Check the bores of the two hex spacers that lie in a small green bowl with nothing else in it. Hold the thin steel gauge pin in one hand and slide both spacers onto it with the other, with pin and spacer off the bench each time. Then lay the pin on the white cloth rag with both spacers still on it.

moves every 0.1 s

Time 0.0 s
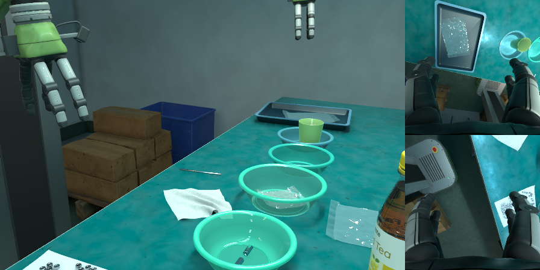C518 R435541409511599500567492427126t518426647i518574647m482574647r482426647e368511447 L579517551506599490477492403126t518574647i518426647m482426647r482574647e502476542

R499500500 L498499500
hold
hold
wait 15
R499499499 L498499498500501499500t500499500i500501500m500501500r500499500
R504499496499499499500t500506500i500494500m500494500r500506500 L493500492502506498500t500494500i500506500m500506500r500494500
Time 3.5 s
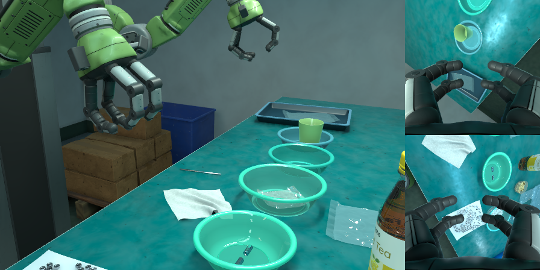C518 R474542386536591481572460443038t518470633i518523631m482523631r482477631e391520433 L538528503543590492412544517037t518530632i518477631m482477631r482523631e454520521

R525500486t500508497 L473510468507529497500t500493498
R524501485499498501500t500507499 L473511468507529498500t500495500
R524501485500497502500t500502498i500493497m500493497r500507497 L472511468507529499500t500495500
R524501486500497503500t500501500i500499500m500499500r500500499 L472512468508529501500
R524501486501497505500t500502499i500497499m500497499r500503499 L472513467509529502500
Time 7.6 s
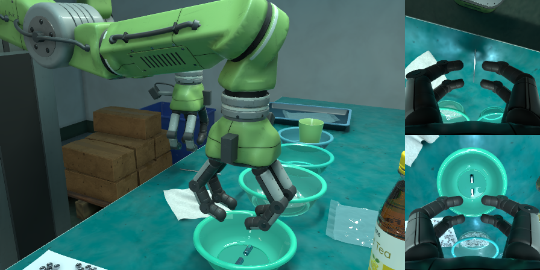C518 R513569364500600500587500451028t518478631i518522630m482522630r482478630e445508402 L492574449500600501528500596028t518522631i518478630m482478631r482522631e444531505

R499512501e501516499 L500511501e501516499
L499505500e501508499
hold
hold
hold
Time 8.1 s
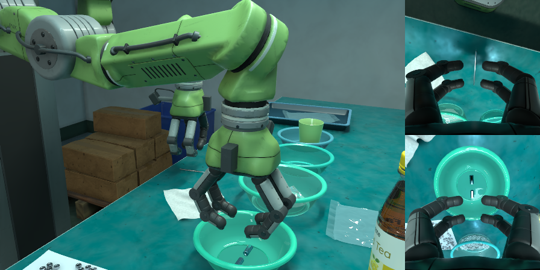C518 R513571364500600500587500451028t518478631i518522630m482522630r482478630e445513402 L492576449500600500528500596028t518522631i518478630m482478631r482522631e444535505

hold
R501507505t500504500i500497501m500497501r500503501 L499505503t500498500i500503500m500503500r500497500
R502514509t500506500i500495501m500495501r500504501 L499511504t500496500i500505500m500505500r500495500
R503518510i500495500m500495500r500505500 L499515504m500505500r500495500
R503519509t500503500i500494500m500494500r500505500 L498516505t500496500i500505500m500505500r500495500
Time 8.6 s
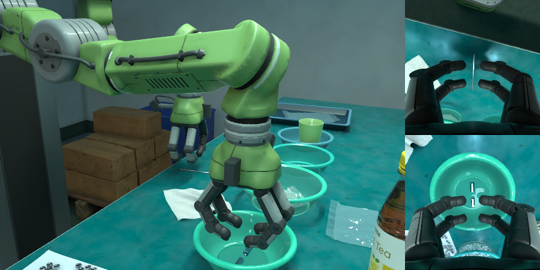C518 R514577367500600500587500451018t518484631i518517631m482517631r482482631e446514403 L492581450500600501528500596021t518519631i518482630m482482630r482518630e444538506

R501517506t500502500r500504500 L498514504t500497500
R499515503t500499500i500499500m500499500r500501500 L499512502499501499500t500497500
R499513502t500502498i500494497m500494497r500506497 L499511501t500500499i500503499m500503499r500497499
R499511501t500501500i500499500m500499500r500501500 L499509501500500500500t500497497i500508496m500508496r500491496
R499506501t500502499i500496498m500496498r500504498 Lt500500499i500502499m500502499r500498499
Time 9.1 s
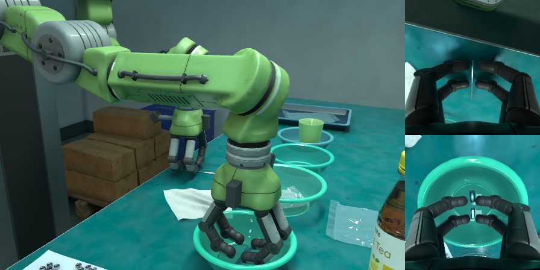C518 R515585368500600500587500451011t518485630i518512630m482512630r482487630e447515404 L492587451500600500529500596010t518515629i518489628m482489628r482511629e442541508

Rt500501501i500502501m500502501r500498501 L500501501t500499501i500498501m500498501r500502501
hold
Rr500498501
R498499501
R498502501500499500500 L499501500
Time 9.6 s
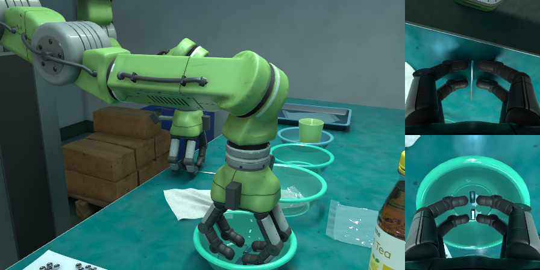C518 R515586368500600500587500451012t518486631i518514630m482514630r482486630e446515404 L492588451500600500529500596013t518515630i518485630m482485630r482514630e443541508

R498504500 L498503500
R499504500500499500500 L498503500
R499503501 L499502500t500497500i500502500m500502500r500498500
Lt500495500i500505500m500504500r500495500
Rt500503500i500497500m500498500r500502500 L500501501t500495500m500505500
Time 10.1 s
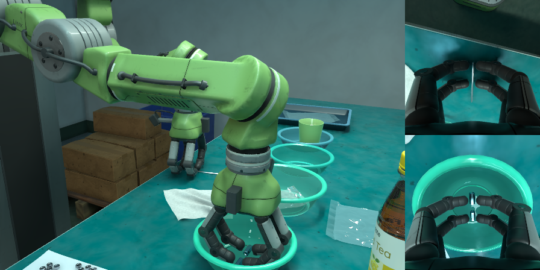C518 R515587368500600500588500452012t518486631i518514630m482514630r482486630e447514404 L491589450500600500529500596007t518511630i518488630m482488630r482512630e442542508

R497503501t500506500i500495500m500495500r500504500 Lt500496500i500505500m500505500r500495500
Rr500505500 Lt500497500i500505500m500505500r500495500
R498503501t500504500i500495500m500495500r500505500 Lt500497500m500505500
Rt500499500i500499500m500499500r500500501 Lt500497500i500505500m500505500r500495500
Rt500501498i500497498m500497498r500503498 Lt500501500i500501500m500501500r500499500
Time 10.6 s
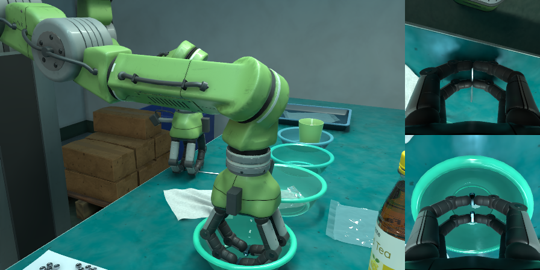C518 R515587368500600500588500452004t518490631i518510631m482510631r482490631e447514403 L492589451500600500529500596000t518508631i518493631m482492631r482507631e442542508

Rt500503498i500495497m500495497r500505497 Lt500499499i500503498m500503498r500496498
Rt500503498 Lt500498497i500505496m500505496r500495496
Rm500496498r500504498 Lt500498498i500504497
R497500501 L499500500
R497494501 L499497500t500497499i500505497r500494497
R498485501 L499493501i500506497m500506497r500493497
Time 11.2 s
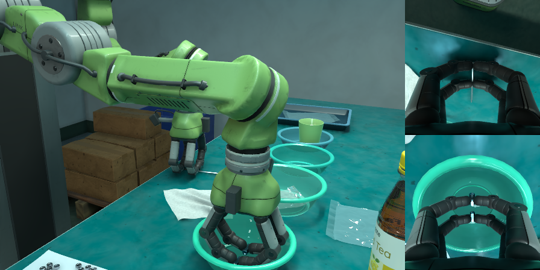C518 R514586368500600500588500452002t518491630i518509630m482509630r482490630e447515404 L492588450500600500529500596000t518508630i518493630m482493630r482508630e442542508

R499472502500499499500m500495498r500505498 L499487501499500500500t500496498i500507496m500507496r500492496
R498464504500496499500t500503498i500495497m500495497r500506497 L499482500498500500500m500508496r500491495
R497465511501490497500t500504498i500494496m500494496 L497478497495500500500t500495497i500508495m500509495r500491494
R496470518502483494500i500493496m500493496r500507496 L494475494492500501500i500509494m500510494r500490494
R496476523502477492500i500492495m500492495r500508495 L492475489489499501500i500510493r500489493
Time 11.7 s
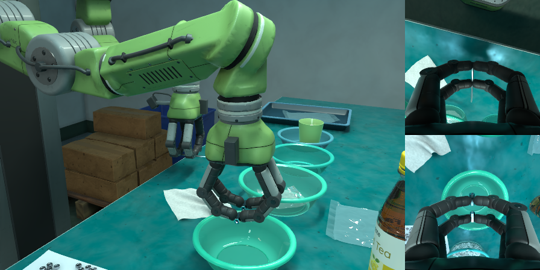C518 R514569373508600502595493470002t518491630i518509630m482509630r482490630e443520406 L490577448499600490529509595000t518508630i518493630m482493630r482507630e442538509

R497480525502473491500t500505497i500491495m500491495r500509495 L490477484487499501500t500494496i500511493m500511493r500488492
R497483526502472490500r500510494 L488480482485500502500
R497485526503472490500t500506496i500490494m500490494 L487480480483500502500t500493496i500512492m500513492r500487492
R497486526503471491500t500507496i500489493m500489493r500511493 L486480479483499502500t500493495i500513491m500513491r500486491
R497486526502471490500 L486480478482499501500t500492495i500514491m500514491r500485490
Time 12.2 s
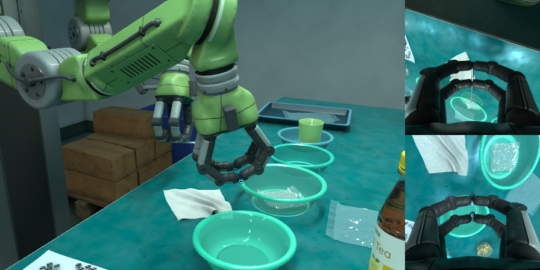C518 R513560387522597514595475521002t518491630i518509630m482509630r482490630e435527411 L483566436497592462527538589000t518507630i518493630m482493630r482507630e439539513

R497486527503472490500i500488493m500487493r500513492 L486481479482500501500i500515490m500515490r500484489
R497486526503472490500t500508495i500487492m500487492r500514491 L486481480482500502500e495510507
R497485525503472490500i500486491m500486491e495497502 L486482480483499502500e495511505
R497486525503472491500t500509494i500485490m500485490r500515490 L487484482485499501500
R497486525502472490500 L490485484487500501500
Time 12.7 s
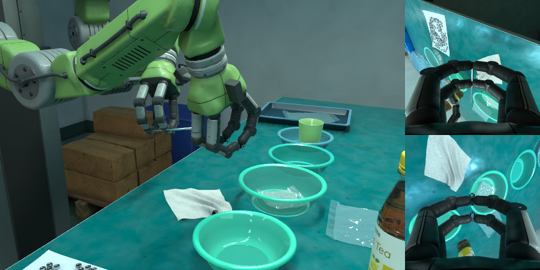C518 R512553401528591531565458563002t518491630i518509630m482509630r482490630e431527413 L476556424496577436525563574000t518507630i518493630m482493630r482507630e435544516

R496488525502473490500 L491488487489500501500
R495487524503473490500 L493490490491500501500
R492489523503474491500 L494493493493500501500
R488492519502477492500 L497496496496500500500
R485495515502481494500
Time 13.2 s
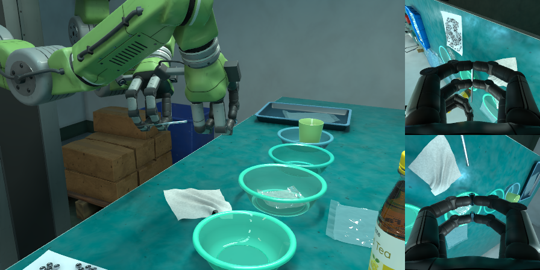C518 R508548414525585547521448582002t518491630i518509630m482509630r482490630e429526415 L473552419495568427524572565000t518507630i518493630m482493630r482507630e434546518

R481498510502486495500 L499499501
R480501505501491497500
R487501502
R496500501500498500500
hold
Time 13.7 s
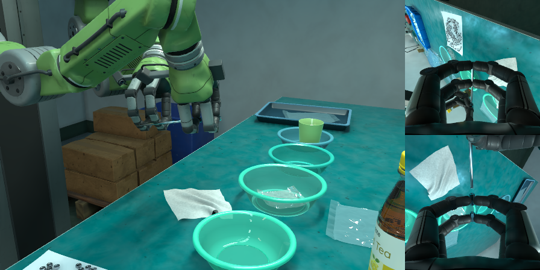C518 R502548416522583551509446584002t518491630i518509630m482509630r482490630e425527416 L473551420495568427524572565000t518507630i518493630m482493630r482507630e434546518

hold
hold
hold
R496500502500500499500
R494501503
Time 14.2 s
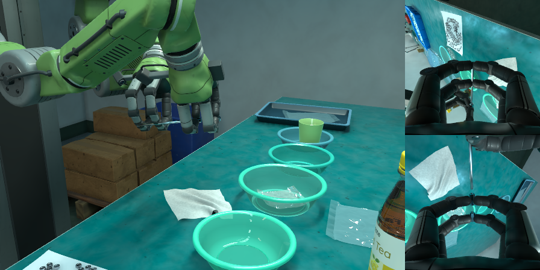C518 R501548416523583551509446584002t518491630i518509630m482509630r482490630e424527416 L473552420495568427524572565000t518507630i518493630m482493630r482507630e434546518

R494501502500499499500
R495501501
R496500501
R497499501
hold
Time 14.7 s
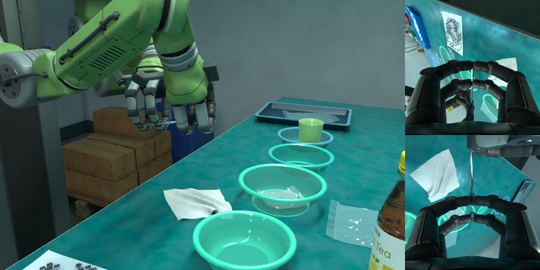C518 R499548416523583551507446584002t518491630i518509630m482509630r482490630e423528417 L473551420495568427524572565000t518507630i518493630m482493630r482507630e434546518

R498498500
hold
R498498500
R498499500
R499500501
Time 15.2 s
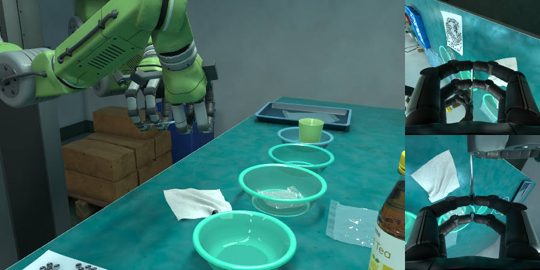C518 R499548416523583552508446584002t518491630i518509630m482509630r482490630e422527417 L473551420495568427524572565000t518507630i518493630m482493630r482507630e434546518

R499500501
R498500501
hold
Rt500508495
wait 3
Li500516489m500515489
R500500501
hold
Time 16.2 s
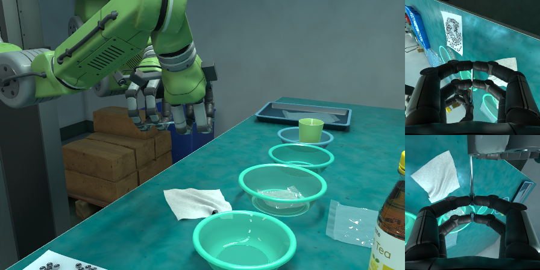C518 R499548416523583552508446584002t518491630i518509630m482509630r482490630e422528417 L473552420495568427524572565000t518507630i518493630m482493630r482508630e434546518

hold
R496500501
R492501502
R489501502
R487501503
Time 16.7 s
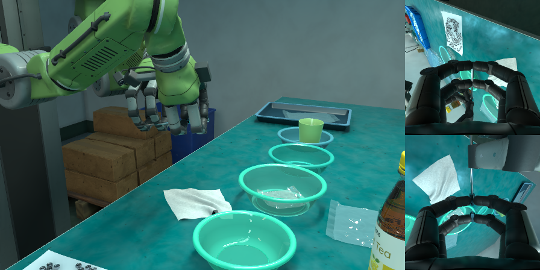C518 R495549417523583551508446584002t518491630i518509630m482509630r482490630e420528418 L473552420495568427524572565000t518507630i518493630m482493630r482507630e434546518

R488501503
R490501503
R492501502
R494501501
R496501501
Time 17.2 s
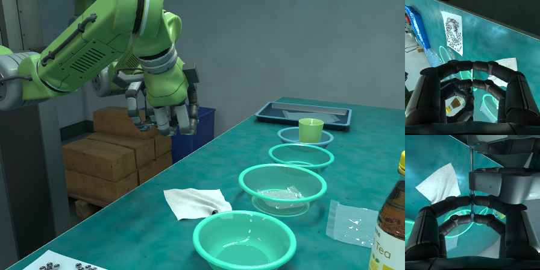C518 R491549418523583551508446584002t518491630i518509630m482509630r482490630e416529419 L473552420495568427524572565000t518507630i518493630m482493630r482507630e434546518

R497500501
R497500501t500508496r500516489
R496500501
hold
hold
hold
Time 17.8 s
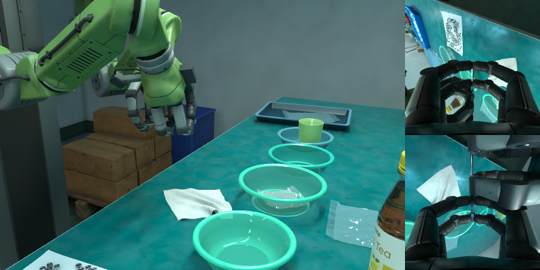C518 R490549418523583551508446584002t518491630i518509630m482509630r482490630e414529420 L473552420495568427524572565000t518507630i518493630m482493630r482507630e434546518

R497500501
R495500502
R494500502
R495500502t500506497i500488493m500488493r500512492
R497500501t500502499i500496498m500496498r500505498
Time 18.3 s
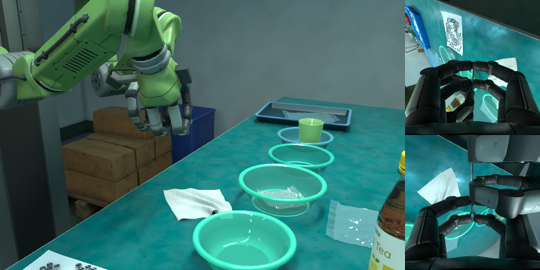C518 R488550418523583551508446584002t518491630i518509630m482509630r482490630e413529421 L473552420495568427524572565000t518507630i518493630m482493630r482508630e434546518

Rt500499500i500501500m500501500r500499500
Rt500498500
Rt500498500i500502500m500502500r500498500
Rt500497500i500503500m500503500r500497500
Rt500497500i500504500m500504500r500496500
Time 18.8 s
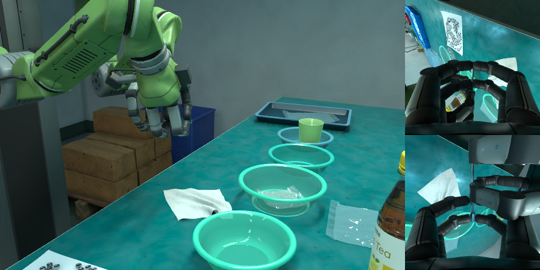C518 R488550418523583552508446584008t518488630i518512630m482511630r482488630e413529421 L473551420495568427524572565000t518507630i518493630m482493630r482507630e434546518

Ri500503500r500497500
Rt500498500r500499500
hold
R500499501
R504498500
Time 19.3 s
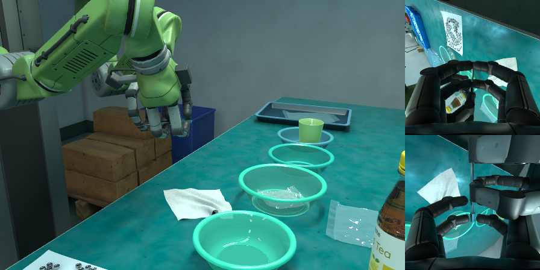C518 R488550418523583552508446584012t518486630i518514630m482514630r482486630e413529421 L473551420495568427524572565000t518507630i518493630m482493630r482507630e434546518

R510497498r500499500
R515497497
R517497497
R514497498
R508498499
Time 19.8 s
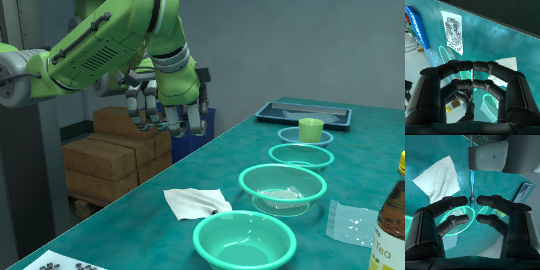C518 R496549417522583552507446584012t518486630i518514630m482514630r482485630e420528418 L473552420495568427524572565000t518507630i518493630m482493630r482507630e434546518

R503498500
hold
hold
Rt500503500i500497500m500498500r500502500
Rt500505500i500495500m500496500r500504500
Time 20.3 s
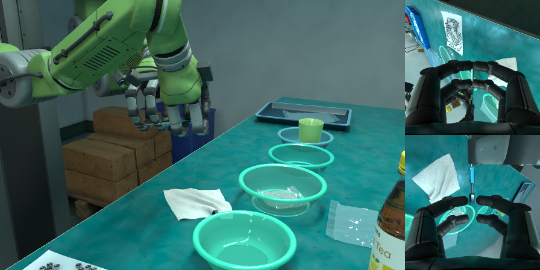C518 R497548417523583552508446584010t518487630i518513630m482513630r482486630e420528418 L473552420495568427524572565000t518507630i518493630m482493630r482507630e434546518

Rm500496500
Rt500504500i500495500m500495500r500504500
Rt500498500i500499500m500495500r500504500
Rt500498500r500504501
Ri500501500m500496501r500504501
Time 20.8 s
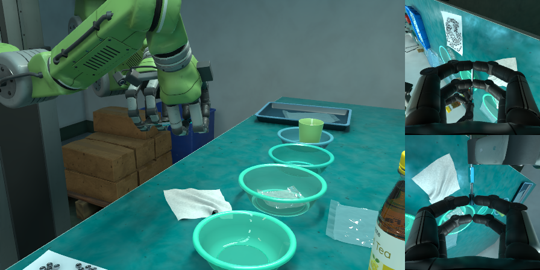C518 R497548417523583552508446584006t518488631i518510631m482507630r482492631e420528418 L473552420495568427524572565000t518507630i518493630m482493630r482507630e434546518

Rm500497500r500505500
Rt500504498i500494497m500495497r500505497 Lt500493496i500516488r500483488
Rt500506498i500491496m500494496r500506496
R498500501t500506498i500491496m500493495r500506495
R495500501t500503499i500494497m500495497r500504497
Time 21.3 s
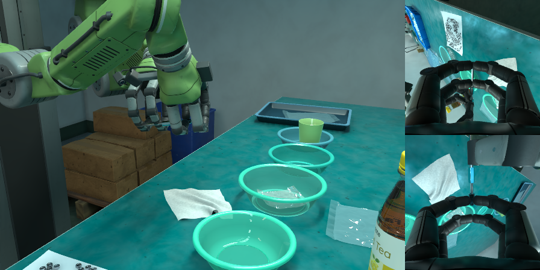C518 R496548417523583551508446584002t518490630i518508631m482505630r482494630e420528418 L473552420495568427524572565000t518507630i518493630m482493630r482508630e434546518

R491501502i500493497m500494497r500505497
R489501503t500504498i500492496m500494497r500506497
R490501502t500503498i500494497m500495497r500505497
R494501502t500501499i500498499m500498499r500502499
R497500501t500499500i500501500m500501500r500499500
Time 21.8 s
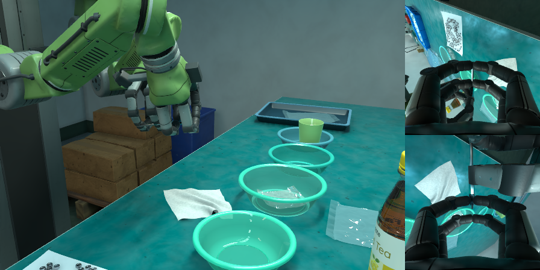C518 R492549417523583551508446584002t518490630i518509631m482506630r482493630e417529419 L473552420495568427524572565000t518507630i518493630m482493630r482508630e434546518

Rt500498500i500502500m500502500r500499500
Rt500498500i500502500m500502500r500498500
Rt500497500i500503500m500502500r500498500
R499497499t500494500i500506500m500507500r500493500
R500489494i500507500m500509500r500491500
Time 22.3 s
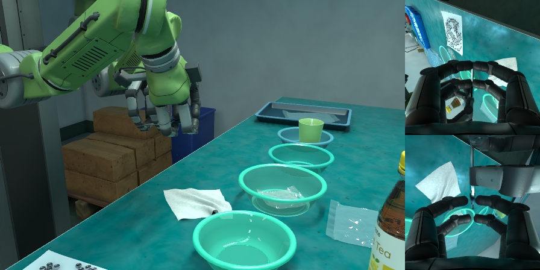C518 R492548417523583552508446584013t518485630i518514631m482511630r482488630e416528419 L473551420495568427524572565000t518507630i518493630m482493630r482507630e434546518

R502483491m500508500
R501488494
hold
R499499500
Rm500501500
R500498499 L499500500
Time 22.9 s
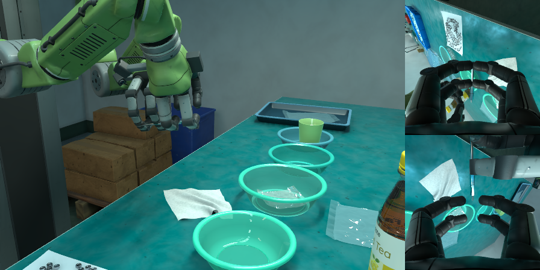C518 R493544414523583552508446584019t518483630i518518631m482517630r482482631e417523417 L473552420495568427524572565000t518507630i518493630m482493630r482507630e434546518

R501496489499501500500 L501503500502503497500
R500495478498503500500e501488491 L504505500504506494500e503500496
R487498469496507499500e489493494 L506508499506509490500e508499488
R472502463493511498500e476504499 L507510498509511487500e509499485
R463504463492513498500e470510503 L507512498510513486500e510498484
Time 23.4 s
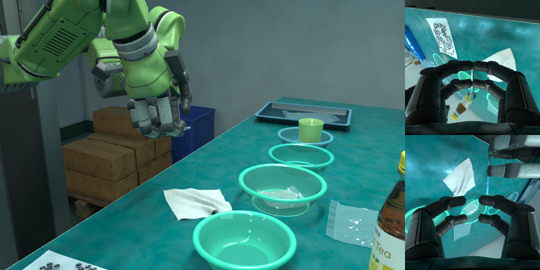C518 R486544399530586542517452586019t518483630i518518631m482518630r482482631e413521415 L477556419496576436545559567000t518507630i518493630m482493630r482507630e437545514

R461504464491514499500 L507512498511514485500e509496483
R461506465491514499500 L509515499513514485500e509495483
R462507465491514499500 L510517498514513487500
R462507465491514499500 L511520497516512489500
R462506465491514500500 L511523497519511492500
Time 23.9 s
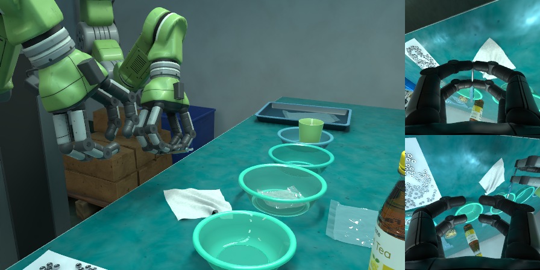C518 R465547378541589518539465585019t518483630i518518631m482518630r482482631e398528419 L482567418502591459573527563000t518507630i518493630m482493630r482507630e442543504

R461506465491514500500 L511526497521508496500
R462506466492514499500 L511527497522505499500
R467506471493512499500 L509526498520503500500
R474505478494510500500 L506524498517502501500
R486502489496506500500 L504522500512501501500
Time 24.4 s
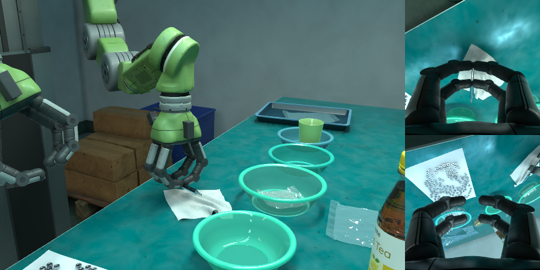C518 R448551362544590497557474578019t518483630i518518631m482518630r482482631e389535421 L487582417500600495578503562000t518507630i518493630m482493630r482507630e449535487

R495500497 L502519501508501500500
R499499501 L500514501504500500500
L499509501
L499505501
Lt500490493i500516489m500516489r500483489
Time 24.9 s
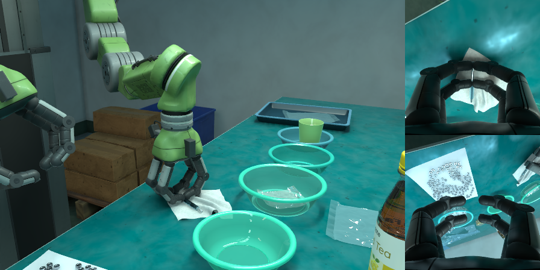C518 R448551362544590496557475578019t518483630i518518631m482518630r482482631e389535422 L487588417500600500578500562000t518507630i518493630m482493630r482507630e450535484

hold
L500499501
hold
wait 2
R500499502
hold
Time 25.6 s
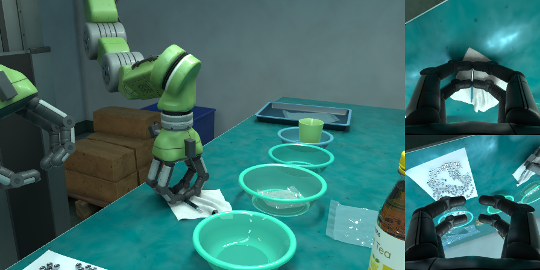C518 R448551362544590496557475578019t518483630i518518631m482518630r482482631e389535422 L488588417500600500578500562000t518507630i518493630m482493630r482507630e450535484

hold
R500499501
hold
Lt500492494i500514490m500514490r500485490
L500498501t500499497i500505495m500505495r500495495
Lt500507500i500494499m500494499r500505499
Lt500509500i500490500m500490500r500509500
Lt500510502i500488502m500489502r500511502
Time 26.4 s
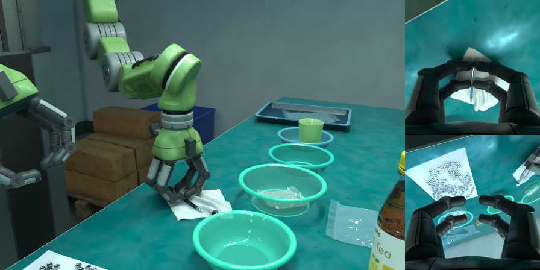C518 R448551362544590496557475578019t518483630i518518631m482518630r482482631e389535422 L488588417500600500578500562007t518513629i518489629m482489629r482511629e450535484

Lt500505501i500493501m500493501r500507501
L499494501t500501501i500498501m500498501
L499485501
L499473504499500499500
L500462510496500497500r500499500
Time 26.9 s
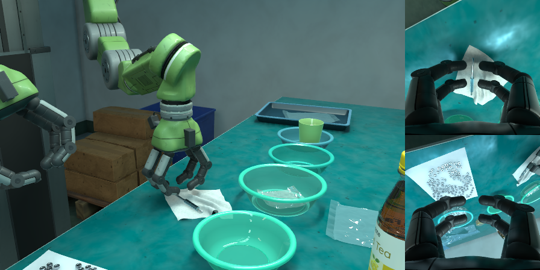C518 R448551362544590496557475578019t518483630i518518631m482518630r482482631e389535422 L487581417501600499578500562018t518517631i518483631m482483631r482518630e450533484

L501460517492500494500
L501466525489500491500
L500473530487500490500
L501477531486500489500
L501480530486500489500
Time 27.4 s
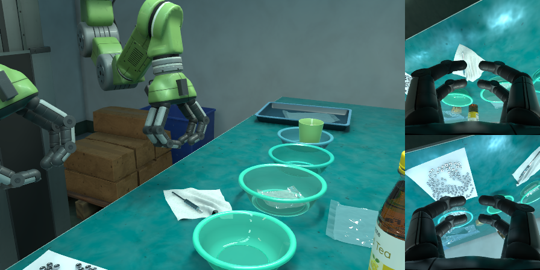C518 R448551362544590496557475578019t518483630i518518631m482518630r482482631e389535422 L488564430517596477578501562018t518517631i518483631m482483631r482517630e442539502

L501481530486500489500
L501483527487500490500
L501486522490500492500
Re500499500 L500491515494500495500e491511514
hold
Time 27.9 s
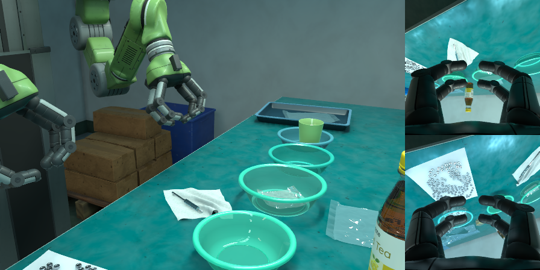C518 R448551362544590496557475578019t518483630i518518631m482518630r482482631e389535422 L489555441531585458579501562018t518517631i518483631m482483631r482517630e433547518

hold
L500499500500500500500
hold
hold
hold
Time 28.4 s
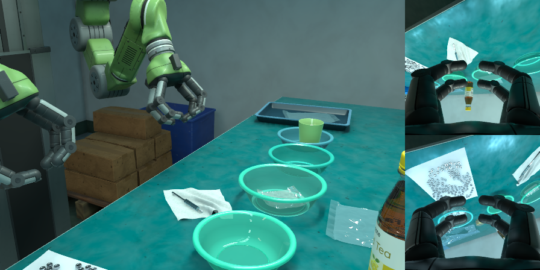C518 R448551362544590496557475578019t518483630i518518631m482518630r482482631e389535422 L489555442532585458579501562018t518517631i518483631m482483631r482517630e433547518

hold
L500500501
hold
hold
hold
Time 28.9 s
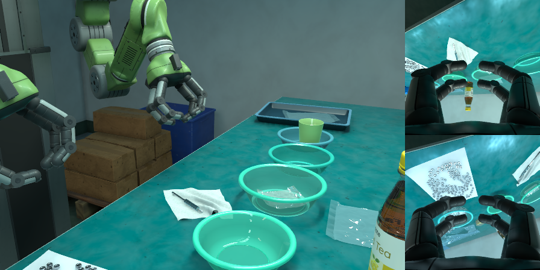C518 R448551362544590496557475578019t518483630i518518631m482518630r482482631e389535422 L490555442532585458579501562018t518517631i518483631m482483631r482517630e433547518

hold
